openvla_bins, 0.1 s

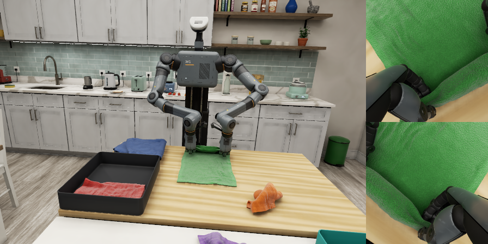R 61 165 1463, 4 39 92, -7 92 -39, 9, tips 17 34 124, 25 59 125, 6 60 124, -13 53 121. L 247 178 1445, 5 41 91, 6 -91 41, 9, tips 17 -34 124, 25 -59 125, 6 -60 124, -13 -55 121. Base. Camera 1388, 3 -96 -28

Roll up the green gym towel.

128 128 126 139 127 127 18 128 128 128 128 128 128 128 128 128 128 128 128 127 127 125 136 128 128 21 128 128 128 128 128 128 128 128 128 128 128 128 128 128 128
